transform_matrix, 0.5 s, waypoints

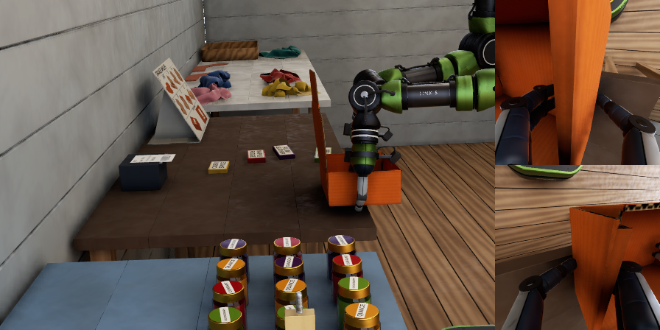R 454 -85 805, 17 41 -90, -7 91 40, 7, tips 0 -8 143, 12 16 144, -12 15 144. L 477 145 816, 8 -31 -95, 3 95 -31, 50, tips 0 35 146, 12 -32 146, -12 -33 147. Base. Camera 655 1639 1326, 5 -96 -27, -100 -4 -5
right matrix: -0.982 -0.074 0.172 0.454 0.003 0.912 0.411 -0.085 -0.187 0.404 -0.895 0.805; gripper: 0.007; thumb: 0.000 -0.008 0.143; index: 0.012 0.016 0.144; middle: -0.012 0.015 0.144
left matrix: -0.996 0.028 0.080 0.477 0.002 0.951 -0.309 0.145 -0.085 -0.308 -0.948 0.816; gripper: 0.050; thumb: 0.000 0.035 0.146; index: 0.012 -0.032 0.146; middle: -0.012 -0.033 0.147
base: 0.000 0.000 0.000

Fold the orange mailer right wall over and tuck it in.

right matrix: -0.982 -0.071 0.176 0.454 0.005 0.915 0.402 -0.085 -0.190 0.396 -0.898 0.804; gripper: 0.000; thumb: 0.000 0.007 0.135; index: 0.012 0.005 0.140; middle: -0.012 -0.001 0.138
left matrix: -0.996 0.028 0.081 0.477 0.002 0.951 -0.309 0.145 -0.085 -0.308 -0.948 0.816; thumb: 0.000 0.034 0.146; index: 0.012 -0.033 0.146
